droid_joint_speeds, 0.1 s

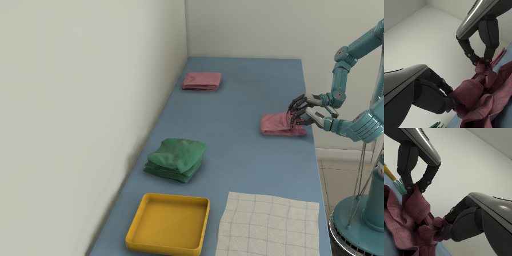R joints 44 33 -95 101 -66 -65 105, 485 -55 67, 81 17 -56, 49 30 82, 0, tips 15 38 125, 21 51 126, 5 50 127. L joints 57 30 -112 101 -59 -76 111, 484 55 68, 82 -17 -55, -49 30 -82, 0, tips 17 -38 125, 22 -53 126, 2 -47 125. Torso joints 328. Base. Camera 622 1625 966, 18 -84 -52, -98 -18 -4

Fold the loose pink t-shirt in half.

[0.09, -0.10, -0.25, -0.21, -0.28, -0.25, 0.25, 1.00, 0.000, 0.000, 0.000, 0.000, 0.000, 0.000, 0.000, 0.000, 0.000, -0.06, -0.08, -0.05, -0.19, -0.19, -0.08, 0.04, 1.00, 0.000, 0.000, 0.000, 0.000, 0.000, 0.000, 0.000, 0.000, 0.000, 0.000, 0.000, 0.000, 0.00]
